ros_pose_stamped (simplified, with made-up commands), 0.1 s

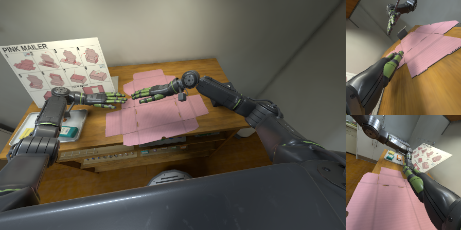R 451 31 880, -13 36 -92, 32 90 30, 30, tips 56 104 75, 26 143 97, 4 153 102, -17 145 97, -39 121 88. L 539 269 788, 4 -37 -93, -7 93 -37, 28, tips 55 -104 75, 27 -143 97, 5 -150 106, -17 -145 97, -39 -122 87. Base. Head -9 57. Camera 93 -9 1353, 53 -8 -84, -15 -99 0
right_pose: {position: {x: 0.4509, y: 0.0312, z: 0.8801}, orientation: {x: -0.150, y: -0.969, z: -0.171, w: 0.093}}
right_gripper: {position: 0.0297}
right_thumb: {thumb_x: 0.0556, thumb_y: 0.1036, thumb_z: 0.0746}
right_index: {index_x: 0.0265, index_y: 0.1433, index_z: 0.0970}
right_middle: {middle_x: 0.0041, middle_y: 0.1533, middle_z: 0.1019}
right_ring: {ring_x: -0.0174, ring_y: 0.1450, ring_z: 0.0975}
right_little: {little_x: -0.0394, little_y: 0.1211, little_z: 0.0876}
left_pose: {position: {x: 0.5395, y: 0.2685, z: 0.7880}, orientation: {x: -0.040, y: 0.982, z: -0.187, w: 0.013}}
left_gripper: {position: 0.0278}
left_thumb: {thumb_x: 0.0553, thumb_y: -0.1039, thumb_z: 0.0747}
left_index: {index_x: 0.0268, index_y: -0.1434, index_z: 0.0969}
left_middle: {middle_x: 0.0047, middle_y: -0.1500, middle_z: 0.1064}
left_ring: {ring_x: -0.0175, ring_y: -0.1447, ring_z: 0.0970}
left_little: {little_x: -0.0394, little_y: -0.1215, little_z: 0.0872}
base: {forward: 0.0000, left: 0.0000, turn_left: 0.000}
head: {pan: -0.149, tilt: 0.998}

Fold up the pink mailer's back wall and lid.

right_pose: {position: {x: 0.4491, y: 0.0190, z: 0.8382}, orientation: {x: -0.135, y: -0.969, z: -0.200, w: 0.051}}
right_gripper: {position: 0.0302}
right_thumb: {thumb_x: 0.0556, thumb_y: 0.1037, thumb_z: 0.0745}
right_index: {index_x: 0.0267, index_y: 0.1433, index_z: 0.0968}
right_middle: {middle_x: 0.0040, middle_y: 0.1534, middle_z: 0.1017}
right_ring: {ring_x: -0.0173, ring_y: 0.1451, ring_z: 0.0974}
right_little: {little_x: -0.0401, little_y: 0.1226, little_z: 0.0856}
left_pose: {position: {x: 0.5394, y: 0.2688, z: 0.7880}, orientation: {x: -0.040, y: 0.982, z: -0.187, w: 0.013}}
left_thumb: {thumb_x: 0.0553, thumb_y: -0.1039, thumb_z: 0.0746}
left_index: {index_x: 0.0271, index_y: -0.1434, index_z: 0.0967}
left_middle: {middle_x: 0.0047, middle_y: -0.1532, middle_z: 0.1021}
left_ring: {ring_x: -0.0174, ring_y: -0.1447, ring_z: 0.0970}
left_little: {little_x: -0.0401, little_y: -0.1226, little_z: 0.0855}
head: {pan: -0.148, tilt: 0.999}
